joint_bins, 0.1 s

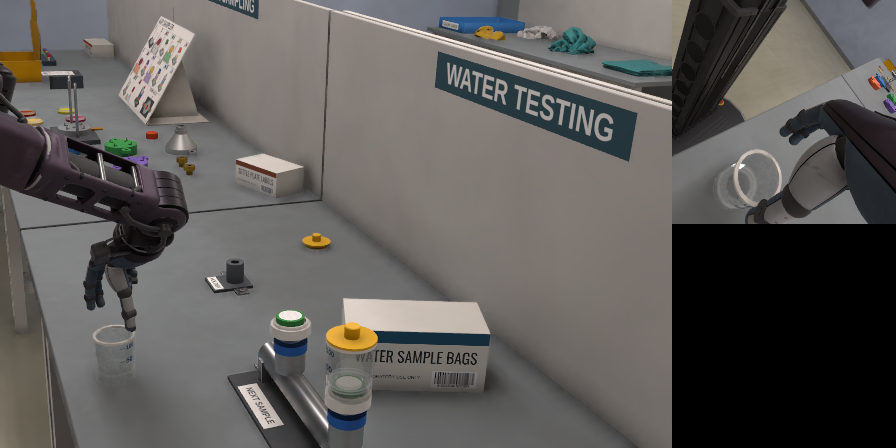R joints 70 119 -99 122 124 -69 -109, 158 -367 98, 0 0 -100, -10 100 0, 72, tips 13 -3 104, 20 82 106, 5 81 105, -9 34 56, -18 33 50. Torso joints 732. Base. Camera -270 -1314 607, 61 71 -35, 77 -64 5

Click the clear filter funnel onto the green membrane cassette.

114 121 137 127 126 124 114 230 128 128 128 128 128 128 128 128 128 128 128 128 128 128 128 128 128 128 128
